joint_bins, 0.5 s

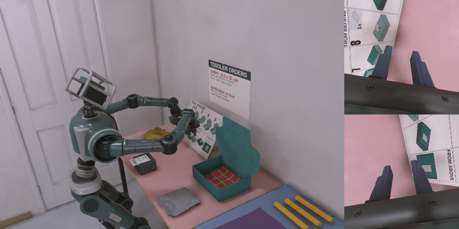R joints 86 27 -79 73 -94 75 -48, 610 -92 167, 25 31 -92, 96 1 27, 33. L joints 93 11 -88 65 79 -84 -34, 606 39 163, 26 0 -96, -96 -3 -26, 32. Torso joints 358. Base. Camera -158 -1538 1055, 37 84 -41, 90 -43 -8

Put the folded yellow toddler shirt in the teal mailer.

128 128 128 128 128 128 128 75 128 128 128 127 128 128 128 74 128 127 186 128
